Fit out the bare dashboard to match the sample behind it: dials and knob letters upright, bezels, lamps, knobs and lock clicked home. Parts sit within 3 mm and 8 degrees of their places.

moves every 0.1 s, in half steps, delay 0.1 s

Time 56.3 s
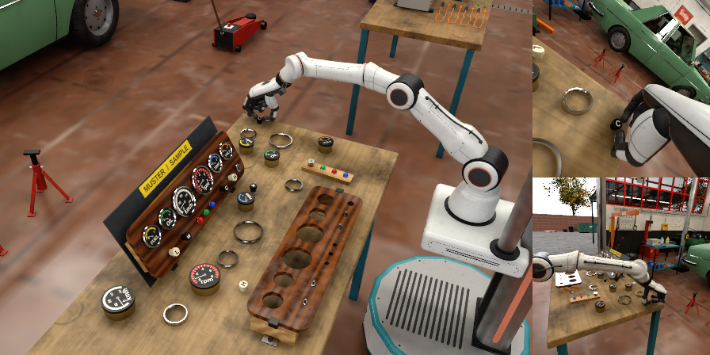C539 R504774686500600500408500538006t524547655i525588657m509562605r486557594l470556585e623701620

Rt500502500i500495500
Rt499503500i500495500
Rt500504500i501495500
Rt500504500i501495500
Rt500504500i501495500
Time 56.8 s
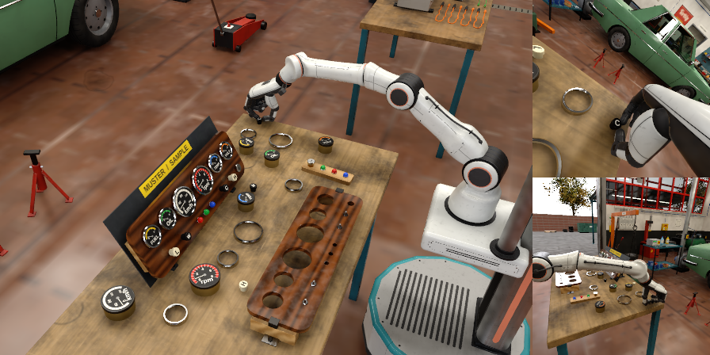C539 R504774686500600500408500538000t524550655i526581657m509562605r486557594l470556585e623701620

Rt500504500i500495500
Rt500504500i500495500
Rt500504500
Rt500504500
Rt500501499
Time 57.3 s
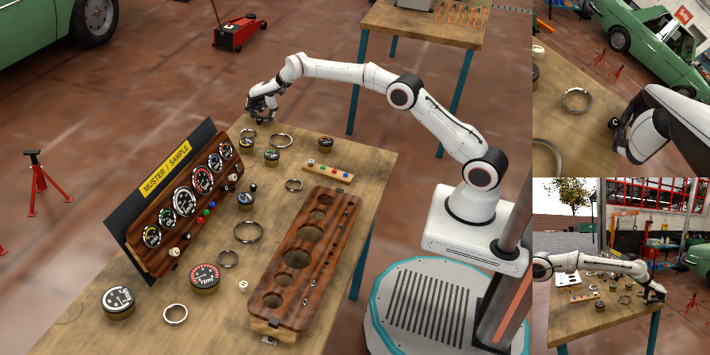C539 R504774686500600500408500538000t524556655i526575658m509562605r486557594l470556585e623701620

Rt500503498i501496498m500500499r500500499l500500499
Rt501505497i502493496m500500496r500500496l501500496
Rt501507496i502492495m500500495
Rm500500495r500500496l501501496
Rm500500495r500500496l501501496
